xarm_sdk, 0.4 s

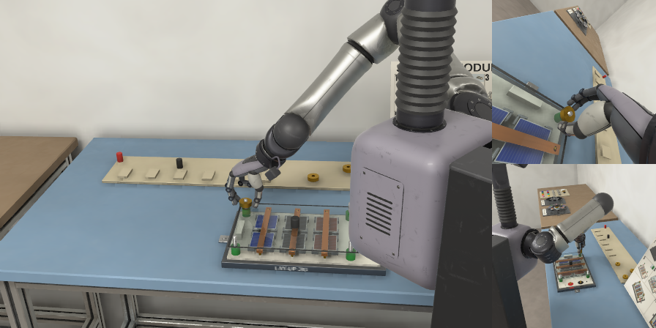R 487 -52 55, 4 1 -100, 92 39 4, 31, tips 12 18 104, 20 61 106, 6 61 105, -9 34 55. Base. Camera -361 642 694, 69 -57 -45, -65 -75 -5
arm.set_servo_cartesian([487.3, -51.8, 55.0, 177.9, 0.2, 112.7])
arm.set_gripper_position(324)
arm.move_thumb(12.3, 17.8, 104.4)
arm.move_index(20.3, 60.9, 105.6)
arm.move_middle(5.6, 61.2, 105.0)
arm.move_ring(-8.5, 33.6, 55.3)
base.move(0.0, 0.0, 0.0)

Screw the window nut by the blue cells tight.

arm.set_servo_cartesian([488.1, -52.3, 54.5, 178.3, -0.1, 112.1])
arm.set_gripper_position(204)
arm.move_thumb(12.4, 22.8, 104.4)
arm.move_index(20.3, 53.8, 105.7)
arm.move_middle(5.6, 56.2, 105.0)
arm.move_ring(-8.5, 33.7, 54.8)
base.move(-0.1, -0.1, 0.0)
